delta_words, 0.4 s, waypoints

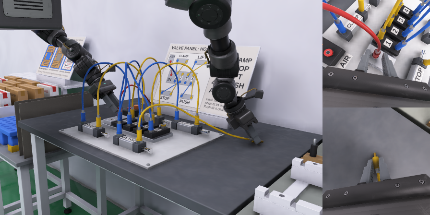R 315 331 958, 56 82 10, 18 -1 -98, 15. L -171 281 1165, 62 74 -26, -38 0 -92, 30. Camera 345, 0 23 97, 100 -1 0

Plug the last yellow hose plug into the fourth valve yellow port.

R left 67 up 36 away 5 tipaway 6 cw 10 tipleft 18 close 15 L left 8 up 30 away 43 tipaway 10 cw 11 tipleft 3
